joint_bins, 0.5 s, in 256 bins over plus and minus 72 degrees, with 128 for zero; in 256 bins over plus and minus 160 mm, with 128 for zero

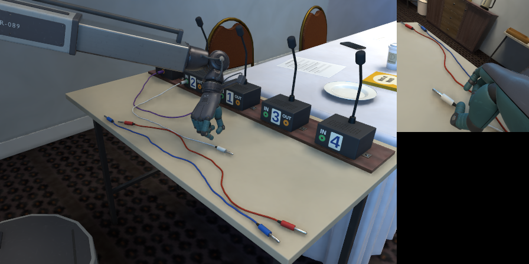R joints 10 74 282 -35 -93 144, 718 -249 40, 15 -22 -96, -82 -57 0, 11, tips 17 27 104, 18 69 105, 6 36 87, -8 32 78, -18 32 70. Torso joints 697. Base. Camera 354 -1045 549, 32 81 -49, 93 -37 -1

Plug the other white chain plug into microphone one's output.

130 124 157 131 126 138 7 129 132 128 129 122 127 128 128 128 128 128 128 128 128 128 128 128 128 128
